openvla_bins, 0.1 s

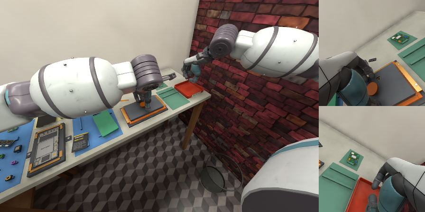R 169 -148 633, 0 72 70, -43 -63 65, 4, tips 24 40 133, 27 76 135, 8 54 93. L -81 -13 555, 0 71 71, 54 60 -60, 60, tips 21 -18 153, 33 -98 154, 9 -98 154. Base. Camera 428, 0 -71 -70

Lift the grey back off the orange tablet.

128 128 128 128 128 128 9 128 128 128 128 128 128 128 128 128 128 128 128 128 128 128 128 128 128 128 128 128 128 128 128 128 128 128 128
